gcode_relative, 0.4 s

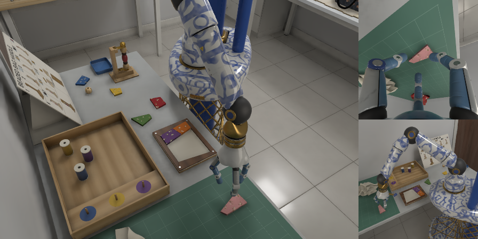R 562 222 72, 25 10 -96, 20 97 15, 54, tips 0 -35 147, 31 17 147, -30 18 147. Base. Camera 1060 195 808, -69 -19 -70, -27 96 0

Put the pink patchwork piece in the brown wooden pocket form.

G91 G1 X15.5 Y23.0 Z-4.0 A-5.5 B12.4 C5.0 S54.4
